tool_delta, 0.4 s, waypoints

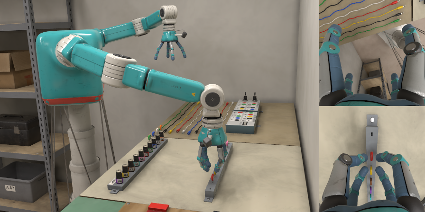R 140 422 960, -1 100 0, -46 0 89, 25, tips 0 -19 123, 19 0 123, 0 19 123, -19 0 123. L 47 157 1712, 0 100 0, 13 0 -99, 126, tips 0 73 123, 73 0 123, 0 -73 123, -73 0 123. Base. Camera 498, -1 23 97, 100 5 0

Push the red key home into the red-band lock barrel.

R500499507501500500499t500501500i500500500m500500500r500500500 L500500500 B500500500
